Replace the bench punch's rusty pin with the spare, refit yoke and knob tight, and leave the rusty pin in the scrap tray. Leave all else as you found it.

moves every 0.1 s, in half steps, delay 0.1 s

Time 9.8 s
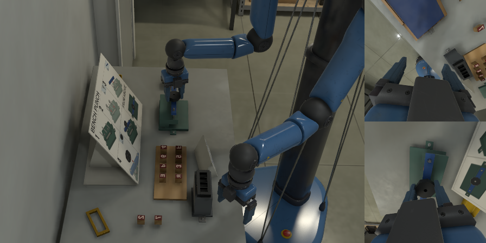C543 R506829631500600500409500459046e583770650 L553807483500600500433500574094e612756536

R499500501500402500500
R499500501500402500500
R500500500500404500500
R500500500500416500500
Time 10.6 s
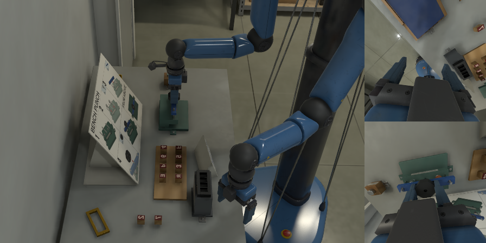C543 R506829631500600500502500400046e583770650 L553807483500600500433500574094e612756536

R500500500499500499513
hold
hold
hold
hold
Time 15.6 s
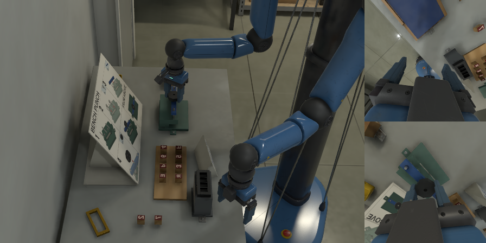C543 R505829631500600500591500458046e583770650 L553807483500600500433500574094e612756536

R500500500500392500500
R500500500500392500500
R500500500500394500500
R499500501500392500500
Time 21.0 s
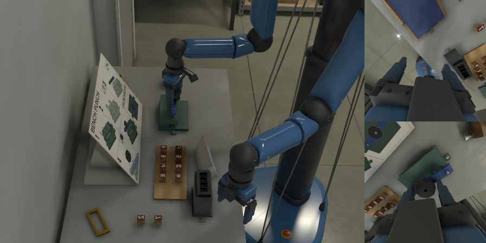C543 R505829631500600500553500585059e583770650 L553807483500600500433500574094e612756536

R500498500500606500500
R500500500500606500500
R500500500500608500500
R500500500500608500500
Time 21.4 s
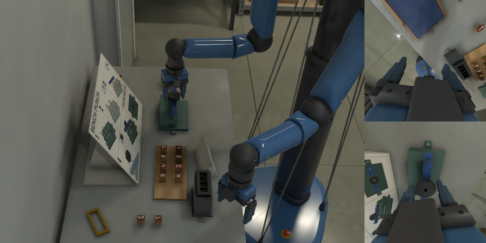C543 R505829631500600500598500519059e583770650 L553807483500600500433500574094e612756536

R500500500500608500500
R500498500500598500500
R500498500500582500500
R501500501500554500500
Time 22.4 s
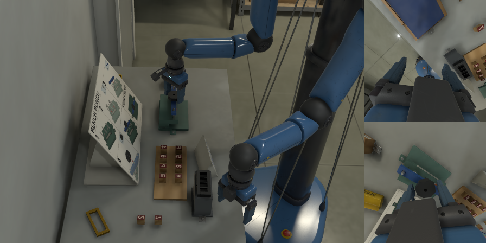C543 R505829631500600500572500431059e583770650 L553807483500600500433500574094e612756536

hold
hold
hold
hold
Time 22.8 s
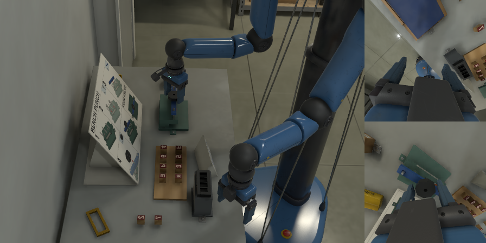C543 R505829631500600500573500431057e583770650 L553807483500600500433500574094e612756536

R500498500500500500460
R500498500501500501490
R500498500501500501490
R500498500500496500490
R500498500500470500500
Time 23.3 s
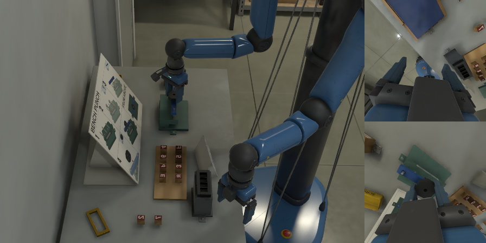C543 R505829631500600500573500431046e583770650 L552807483500600500433500574094e612756536

R500498500500438500500
R500498500500414500500
R500498500500400500500
R500498500500394500500
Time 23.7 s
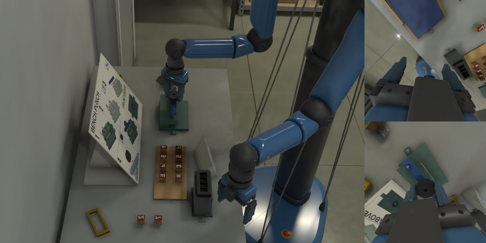C543 R505829631500600500594500467046e583770650 L553807483500600500433500574094e612756536

R500498500500394500500
R500498500500394500500
R500498500500392500500
R500498500500392500500
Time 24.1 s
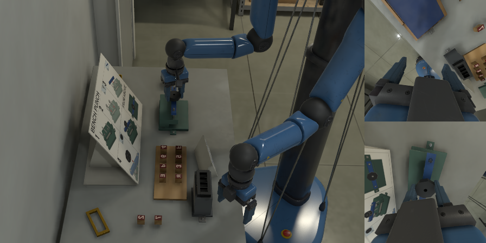C543 R505829631500600500589500546046e583770650 L553807483500600500433500574094e612756536

R500498500500392500500
R500498500500392500500
R500498500500392500500
R500498500500392500500
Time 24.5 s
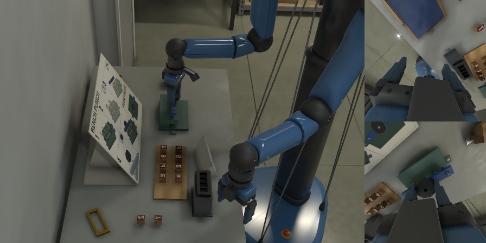C543 R505829631500600500526500597046e583770650 L553807483500600500433500574094e612756536

R500498500500394500500
R500498500500394500500
R500498500500392500500
R500498500500392500500
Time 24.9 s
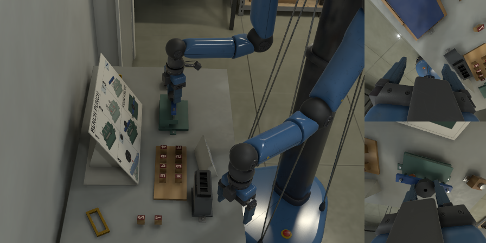C543 R505829631500600500447500585046e583770650 L553807483500600500433500574094e612756536

R500498500500392500500
R500498500500392500500
R500498500500392500500
R500498500501394499500
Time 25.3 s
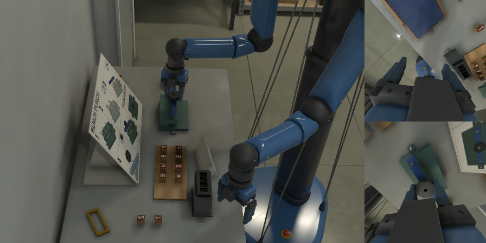C543 R505829631500600500402500518046e583770650 L553807483500600500433500574094e612756536

R500498500501394499500
R500498500500392500500
R500498500500392500500
R500498500501392499500
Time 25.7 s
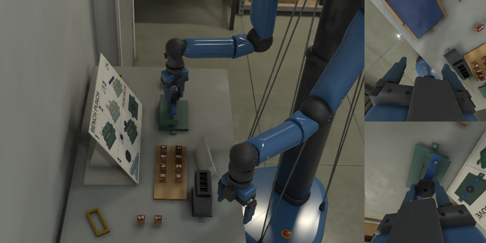C543 R505829631500600500420500440046e583770650 L553807483500600500433500574094e612756536

R500498500500396500500
R500498500500410500500
R500498500500428500500
R500498500500460500500
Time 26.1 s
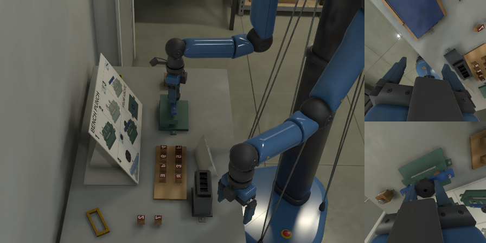C543 R505829631500600500484500401046e583770650 L553807483500600500433500574094e612756536

R500498500500488500500
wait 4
R500496500
hold
hold
R500496500500500500513
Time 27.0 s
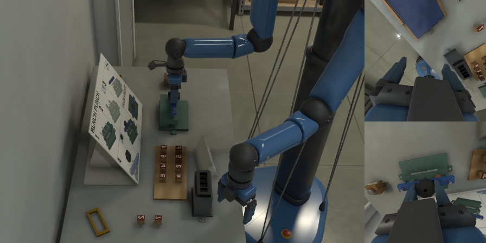C543 R505829631500600500502500400046e583770650 L552807483500600500433500574094e612756536

hold
hold
hold
hold
hold
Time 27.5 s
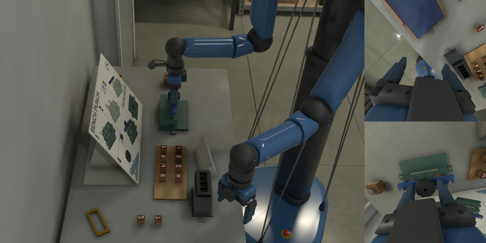C543 R505828631500600500502500400059e583770650 L553807483500600500433500574094e612756536

R501500501500516500500
R500500500500546500500
R501500499500574500500
R501500499500594500500
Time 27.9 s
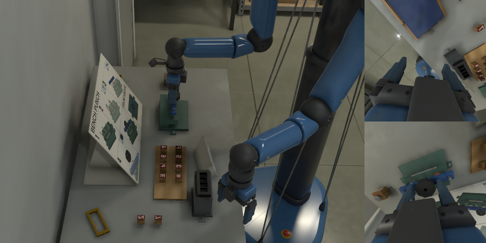C543 R505828631500600500478500402059e583770650 L553807483500600500433500574094e612756536

R501500501501604499500
R501500501501606499500
R500498500500606500500
R500498500500608500500
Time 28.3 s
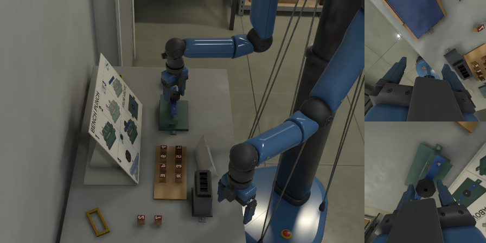C543 R506828631501600500415500447059e583770650 L553807483500600500433500574094e612756536

R500500500500608500500
R500500500500608500500
R500500500500608500500
R500500500500606500500
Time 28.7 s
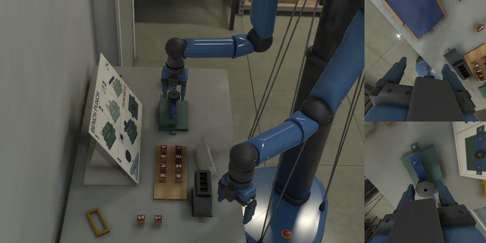C543 R505828631500600500404500527059e583770650 L553807483500600500433500574094e612756536

R500500500500606500500
R500498500500608500500
R500498500500606500500
R501500501500606500500
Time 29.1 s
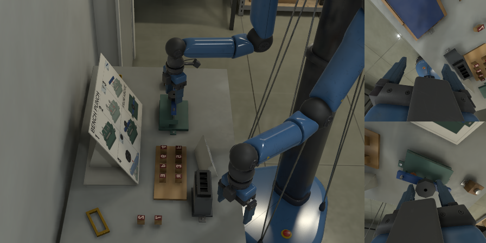C543 R505828631500600500454500589059e583770650 L553807483500600500433500574094e612756536

R501500501500608500500
R500500500500608500500
R500500500500608500500
R500500500500608500500
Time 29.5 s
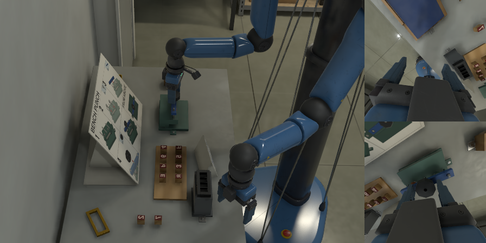C543 R505828631500600500535500594059e583770650 L553807483500600500433500574094e612756536

R500498500500606500500
R500498500500606500500
R500500500500608500500
R500500500500608500500
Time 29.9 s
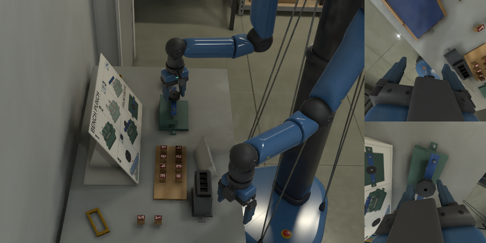C543 R505828631500600500592500538059e583770650 L553807483500600500433500574094e612756536

R500500500500606500500
R500500500500606500500
R500498500500598500500
R500498500500582500500
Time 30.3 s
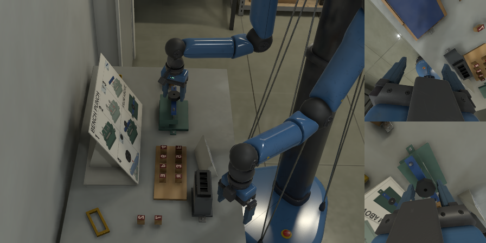C543 R505828631500600500591500459059e583770650 L553807483500600500433500574094e612756536

R500500500501556501500
R500500500501524501500
hold
hold
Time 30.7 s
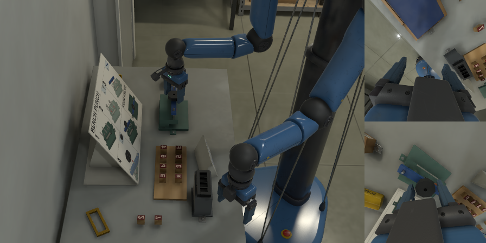C543 R505828631500600501572501431059e583770650 L553807483500600500433500574094e612756536

hold
hold
R501500501
hold
hold
R500500500
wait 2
R500500500500502500460
R500500500500502500460
R500500500500500500460
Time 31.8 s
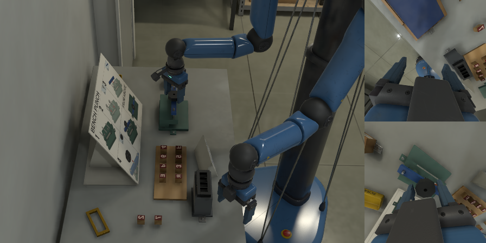C543 R505829631500600501572500431059e583770650 L553807483500600500433500574094e612756536

R500498500500498500460
R500498500500500500460
R500498500500500500490
R501498501499484501490
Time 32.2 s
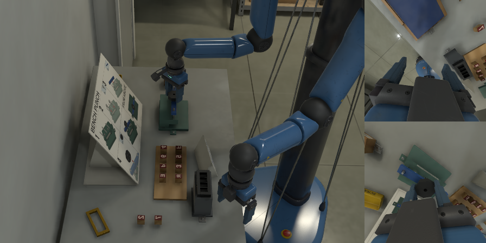C543 R505829631500600501572500431046e583770650 L553807483500600500433500574094e612756536

R501498501500454500490
R500498500500426500500
R500498500500406500500
R500498500500396500500
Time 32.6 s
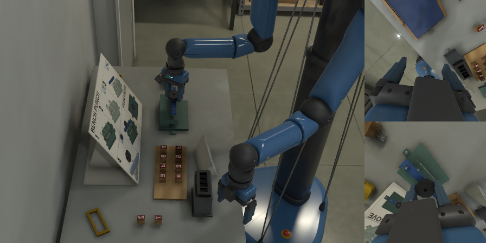C543 R505829631500600500591500458046e583770650 L553807483500600500433500574094e612756536

R500498500500392500500
R500498500500392500500
R500498500500392500500
R500498500500394500500
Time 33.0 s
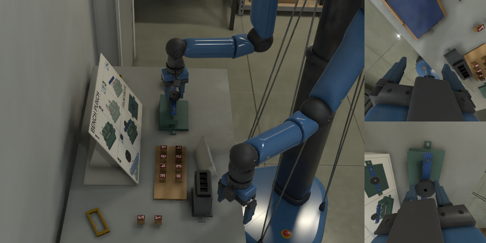C543 R505828631499600500593501537046e584770650 L553807483500600500433500574094e612756536

R500498500500394500500
R500498500501392499500
R500498500501392499500
R500498500500392500500
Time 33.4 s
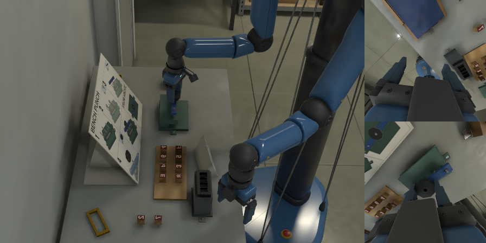C543 R505828631500600500536500593046e583770650 L553807483500600500433500574094e612756536

R500498500500392500500
R500498500500392500500
R500498500500394500500
R500498500500394500500
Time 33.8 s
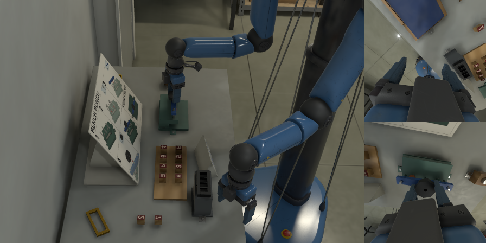C543 R505828631500600499455501589046e583770650 L553807483500600500433500574094e612756536

R500498500500392500500
R500498500500392500500
R500498500500392500500
R500498500500392500500
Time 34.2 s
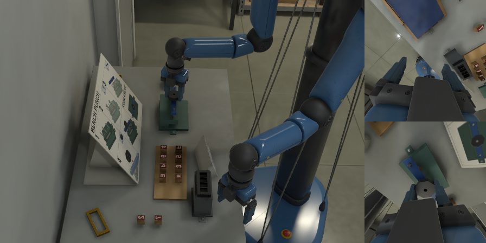C543 R505828631500600500404500528046e583770650 L553807483500600500433500574094e612756536

R500498500500394500500
R500498500500394500500
R500498500500392500500
R500498500500392500500
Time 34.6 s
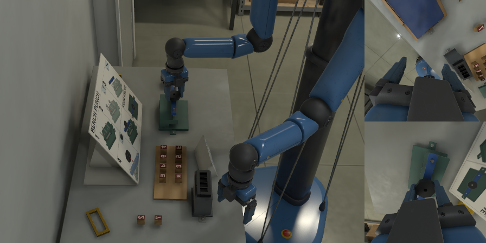C543 R505828631500600500414500449046e583770650 L553807483500600500433500574094e612756536

R500498500500392500500
R500498500500402500500
R500498500500418500500
R500498500500444500500
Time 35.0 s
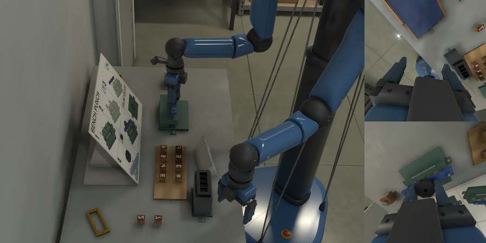C543 R505828631500600500477500403046e583770650 L553807483500600500433500574094e612756536

R500498500500476500500
hold
hold
R500498500500500500513
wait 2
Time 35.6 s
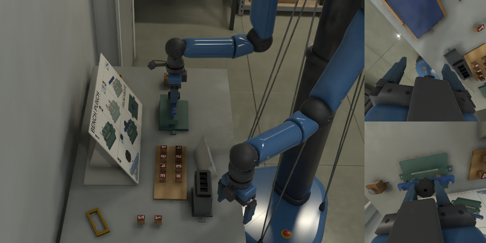C543 R505828631500600500502500400046e583770650 L553807483500600500433500574094e612756536

hold
hold
hold
R501500501500516500500
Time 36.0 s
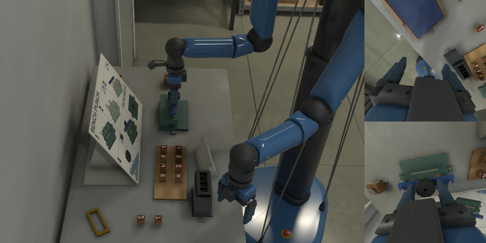C543 R505828631500600500502500400059e583770650 L553807483500600500433500574094e612756536

R501500501500546500500
R500500500500574500500
R500500500500594500500
R500500500500604500500
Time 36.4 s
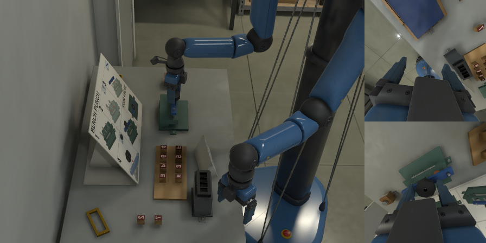C543 R505828631500600500461500408059e583770650 L553807483500600500433500574094e612756536

R501500499500608500500
R501498499500606500500
R501498501500606500500
R501500501500608500500
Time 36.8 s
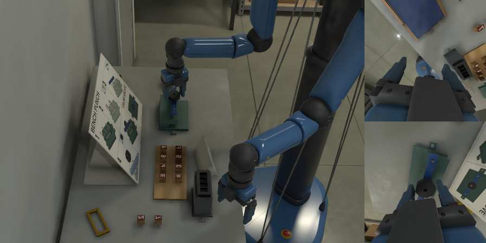C543 R505828631500600500406500466059e583770650 L553807483500600500433500574094e612756536

R500500500500608500500
R500500500500606500500
R500500500500606500500
R500500500500608500500
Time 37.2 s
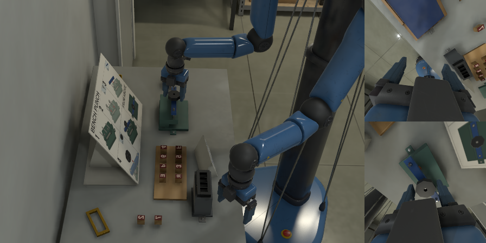C543 R506828631500600500411500546059e583770650 L553807483500600500433500574094e612756536

R500500500500608500500
R500500500500606500500
R501498501500606500500
R501498501500608500500
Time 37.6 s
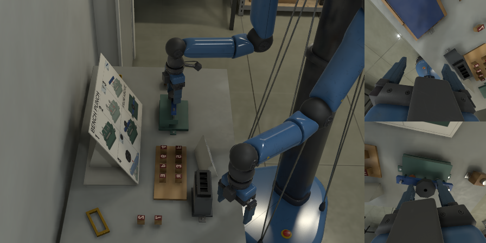C543 R505828631500600500473500596059e583770650 L553807483500600500433500574094e612756536

R500500500500608500500
R500500500500608500500
R500500500500608500500
R500500500500606500500
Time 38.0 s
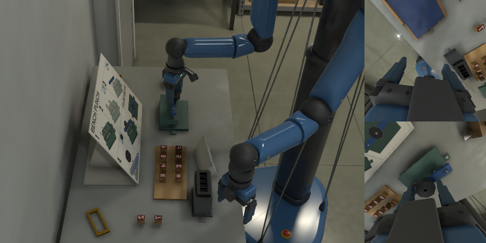C543 R505828631500600500553500585059e583770650 L553807483500600500433500574094e612756536

R500498500500606500500
R500498500500608500500
R500500500500608500500
R500500500500606500500
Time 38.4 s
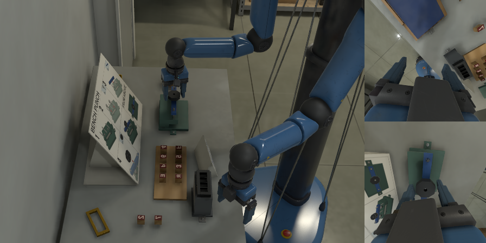C543 R505828631500600500598500518059e583770650 L553807483500600500433500574094e612756536

R500500500500606500500
R500500500500598500500
R500498500501582501500
R500498500501556501500
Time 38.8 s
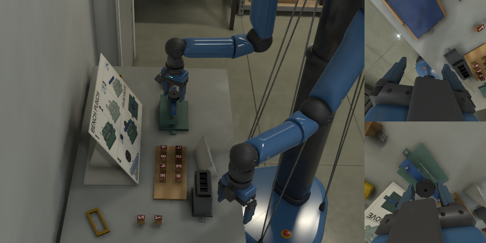C543 R505828631501600500583500445059e583770650 L553807483500600500433500574094e612756536

R500500500500524500500
hold
hold
R501500501500500500460
R501498501500500500460
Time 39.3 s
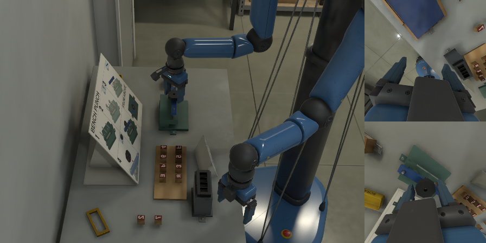C543 R505828631500600500572500431059e583770650 L553807483500600500433500574094e612756536

R500498500499500501460
R500500500499500501460
R500500500500500500490
R500500500500500500490
R500500500500494500490
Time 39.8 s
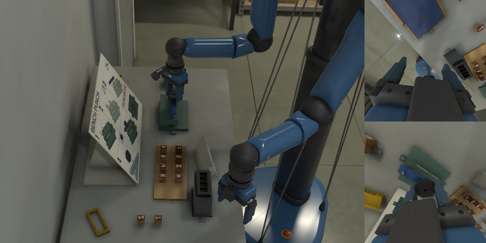C543 R506828631500600500572500431046e583770650 L553807483500600500433500574094e612756536

R500500500500468500500
R500500500500440500500
R500500500500418500500
R500500500500404500500
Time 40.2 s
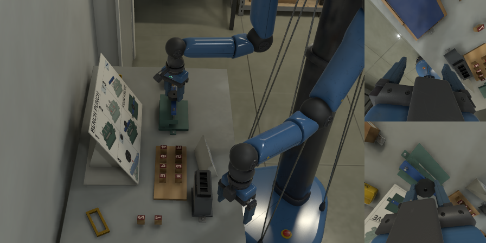C543 R505828631500600500587500450046e583770650 L553807483500600500433500574094e612756536

R500500500500400500500
R500500500500400500500
R500500500500400500500
R500500500500400500500
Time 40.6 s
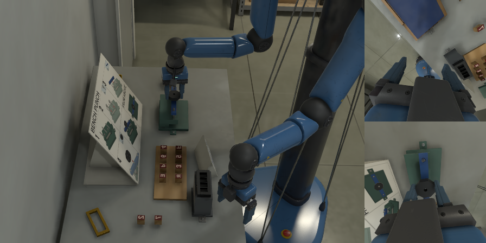C543 R505828631500600500597500523046e583770650 L553807483500600500433500574094e612756536

R500500500500400500500
R500500500500400500500
R500500500500400500500
R500500500500400500500
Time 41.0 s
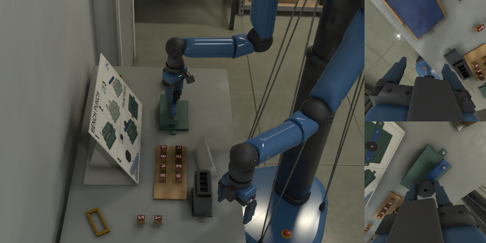C543 R505828631500600500554500584046e583770650 L553807483500600500433500574094e612756536

R500500500500398500500
R501500501500398500500
R501500501500400500500
R501500501500400500500
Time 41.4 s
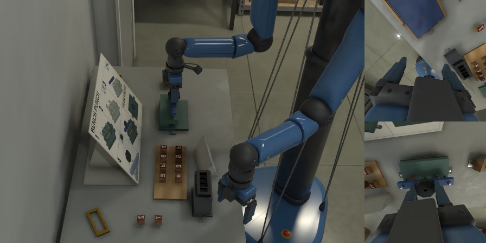C543 R505828631500600500480500598046e583770650 L553807483500600500433500574094e612756536

R501500501500400500500
R501500501500400500500
R501500501500400500500
R501500501500398500500
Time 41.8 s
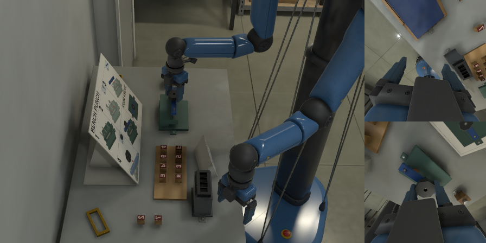C543 R505828631500600500417500556046e583770650 L553807482500600500433500574094e612756536

R501500501500398500500
R501500501500400500500
R501500501500400500500
R501500501500400500500
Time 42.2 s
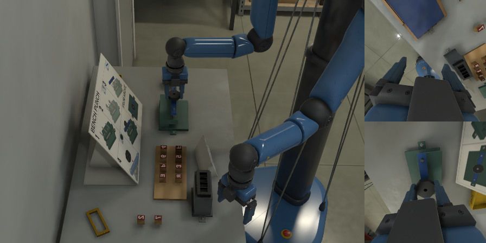C543 R505828631500600500402500482046e583770650 L553807483500600500433500574094e612756536

R501500501500400500500
R501500501500402500500
R500500500500408500500
R500500500500420500500
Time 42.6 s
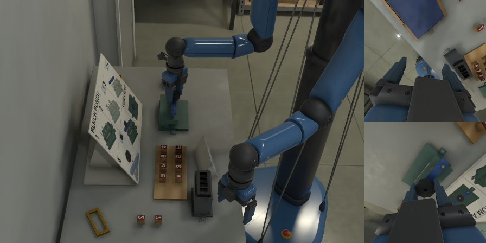C543 R506828631500600500442500419046e583770650 L553807483500600500433500574094e612756536

R500498500500438500500
R500496500500458500500
R500494500500478500500
R500492500
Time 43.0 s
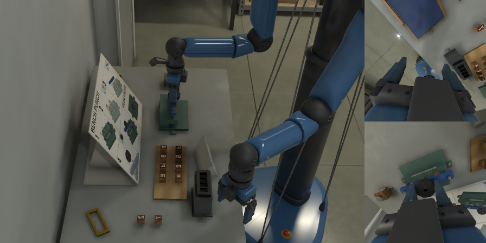C543 R506827631500600500486500401046e583770650 L553807483500600500433500574094e612756536

hold
hold
hold
R500484500
